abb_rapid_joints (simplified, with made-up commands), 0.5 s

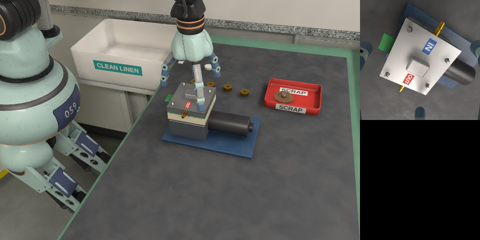R joints 5 20 106 1 45 0, 454 -42 149, 1 0 -100, 99 -11 1, 142, tips 0 -77 147, 70 40 147, -69 40 147. Torso joints 258. Base. Camera 595 -674 603, -21 73 -66, 97 23 -6
MoveAbsJ [5.3,19.6,106.0,1.2,45.5,0.3], v10, fine, tool0;
g_MoveTo 142.1;
Set_thumb [0.0,-77.1,147.5];
Set_index [69.7,40.2,146.9];
Set_middle [-69.4,40.1,147.0];
Set_torso [258.3];
Set_base [0.0,0.0,0.0];

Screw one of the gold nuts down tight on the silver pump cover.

MoveAbsJ [4.8,19.4,105.0,1.1,46.6,0.1], v20, fine, tool0;
g_MoveTo 119.7;
Set_thumb [0.0,-66.2,146.8];
Set_index [57.9,33.2,146.9];
Set_middle [-58.1,33.6,147.0];
